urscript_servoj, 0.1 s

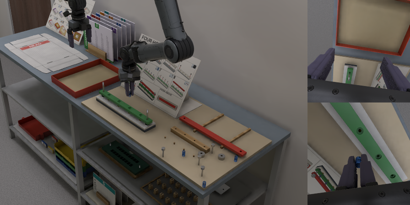R joints 0 32 -84 104 -10 -72 31, 65 -73 122, 0 -1 -100, -90 44 0, 12. L joints -44 78 -43 139 -4 -57 -5, 40 291 266, 0 0 -100, 100 0 0, 94. Torso joints 735. Base. Camera -1023 -1422 1145, 58 62 -53, 74 -67 2
servoj([-0.0031, 0.5655, -1.4646, 1.8098, -0.1808, -1.2502, 0.5344]) # right
rq_move(222) # right
servoj([-0.7658, 1.3632, -0.7553, 2.4181, -0.0669, -0.9950, -0.0960]) # left
rq_move(0) # left
set_torso([0.735])
set_base([0.000, 0.000, 0.0000])

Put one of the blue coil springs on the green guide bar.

servoj([-0.0393, 0.4111, -1.4593, 1.7274, -0.1305, -1.3583, 0.5849]) # right
rq_move(255) # right
servoj([-0.7657, 1.3636, -0.7552, 2.4181, -0.0670, -0.9934, -0.0956]) # left
set_base([0.000, 0.000, 0.0005])
